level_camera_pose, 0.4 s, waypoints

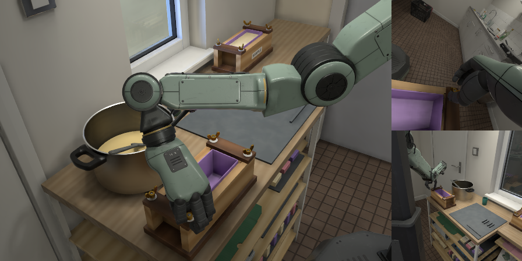R -32 572 486, 1 100 0, 52 0 -85, 32, tips 23 31 149, 30 82 150, 8 83 149, -13 48 80. Base. Camera 703, -3 60 80, 100 4 0
R492643371501600500552500415032t500500500i500500500m500500500r500500500 B500500500

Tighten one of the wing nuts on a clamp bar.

R490644372500600500552500415023t497504500i500494500m500496500r500501500
